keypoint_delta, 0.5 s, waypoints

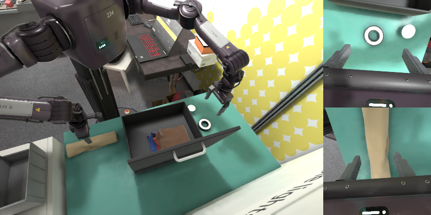R -324 741 343, 0 100 0, 36 0 -93, 68. L 308 657 490, -12 99 -9, -37 4 93, 107. Base. Camera 848, 5 82 58, 100 -6 0

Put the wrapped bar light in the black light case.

R498519499 L500500500 B500500500
